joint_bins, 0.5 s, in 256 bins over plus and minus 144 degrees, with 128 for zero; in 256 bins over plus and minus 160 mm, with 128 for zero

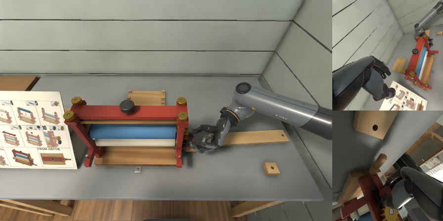R joints 42 67 -59 103 143 -79 145, 406 -91 110, -7 100 -5, -84 -8 -53, 17, tips 17 28 123, 25 64 124, 6 57 123, -14 43 57. L joints 87 137 -55 129 140 -72 -14, 376 351 448, 1 -1 -100, -82 57 -1, 37, tips 17 -20 124, 26 -74 125, 6 -74 125, -13 -40 67. Torso joints 621. Base. Head 0 50. Camera 126 1 611, 64 0 -77, 0 -100 0

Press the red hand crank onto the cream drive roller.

128 127 128 128 128 128 128 55 125 99 140 129 143 133 128 147 139 128 128 128 128 128 128 128 128 128 128 99 128 128 128 128 128 128 128 128 128 128 128 128 128 128 128 128 128 128
